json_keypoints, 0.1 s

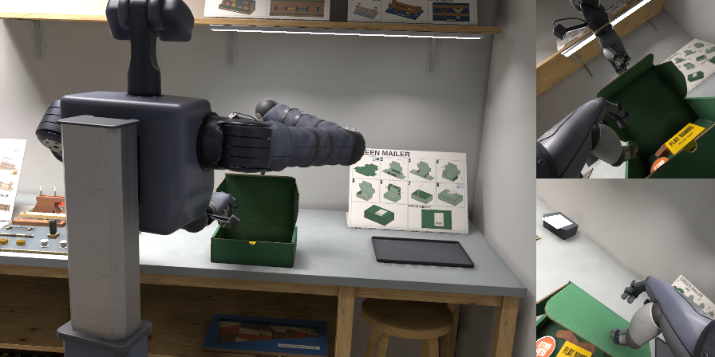R 628 -57 1113, 6 2 -100, 96 28 6, 54, tips 15 11 124, 24 80 125, 6 81 125, -10 40 66, -21 39 59. L 489 -5 984, 73 3 -68, -68 -3 -73, 36, tips 15 -22 124, 24 -72 126, 7 -72 125, -10 -40 66, -21 -39 60. Base. Camera -1027 -675 1504, 91 33 -23, 35 -94 3
{"right": {"points": [621.3, -59.6, 1233.1, 592.8, -67.6, 1111.0, 664.0, -46.4, 1115.7], "thumb": [15.0, 11.1, 124.3], "index": [23.7, 80.3, 125.4], "middle": [6.4, 80.7, 125.3], "ring": [-9.8, 40.4, 65.8], "little": [-21.0, 39.5, 59.1]}, "left": {"points": [401.2, -9.0, 1065.7, 470.4, -6.2, 963.8, 508.2, -4.6, 1004.8], "thumb": [15.2, -21.5, 124.4], "index": [24.0, -72.3, 125.6], "middle": [6.6, -72.5, 125.2], "ring": [-9.9, -40.1, 66.1], "little": [-21.4, -39.0, 59.8]}, "base": [0.0, 0.0, 0.000]}

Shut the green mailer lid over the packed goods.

{"right": {"points": [636.4, -101.0, 1240.5, 613.9, -110.2, 1117.9, 678.2, -82.3, 1124.1], "thumb": [14.6, 14.4, 124.3], "index": [23.7, 78.9, 125.4], "middle": [6.4, 79.2, 125.3], "ring": [-9.8, 40.4, 65.6], "little": [-20.8, 39.5, 59.2]}, "left": {"points": [392.1, 41.9, 1087.0, 449.5, 41.7, 977.5, 494.0, 41.3, 1017.0], "thumb": [15.2, -19.2, 124.4], "index": [23.9, -73.9, 125.6], "middle": [6.4, -74.2, 125.4], "ring": [-10.1, -40.2, 66.7], "little": [-21.2, -39.0, 60.2]}}
